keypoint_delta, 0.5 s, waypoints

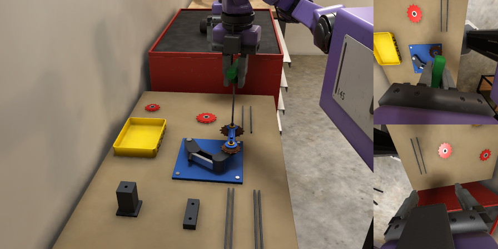R 111 312 948, 0 100 0, -99 0 14, 94. L 100 317 720, 0 100 0, 93 0 -36, 21. Base. Camera 506, -2 51 86, 100 3 0

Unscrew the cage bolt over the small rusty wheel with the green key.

R499500500 L500490500479500505521500495 B500500500
